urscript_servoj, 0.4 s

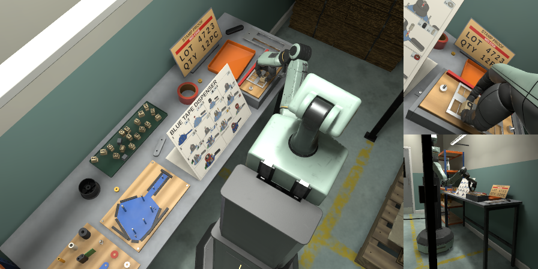R joints -21 35 87 34 -100 -51, 609 335 969, 0 2 -100, 10 99 2, 7, tips 20 38 148, 21 74 150, 8 54 76, -13 52 67. Torso joints 650. Base. Camera -426 -34 2296, 40 29 -87, 55 -84 -2
servoj([-0.3666, 0.6041, 1.5112, 0.5949, -1.7403, -0.8860])
rq_move(240)
set_thumb([0.020, 0.038, 0.148])
set_index([0.021, 0.074, 0.150])
set_middle([0.008, 0.054, 0.076])
set_ring([-0.013, 0.052, 0.067])
set_torso([0.650])
set_base([0.000, 0.000, 0.0000])

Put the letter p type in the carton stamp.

servoj([-0.3638, 0.5929, 1.4912, 0.6009, -1.7175, -0.9044])
rq_move(255)
set_thumb([0.021, 0.050, 0.145])
set_index([0.023, 0.064, 0.146])
set_middle([0.008, 0.053, 0.076])
set_ring([-0.013, 0.051, 0.068])
set_base([0.000, 0.000, 0.0002])
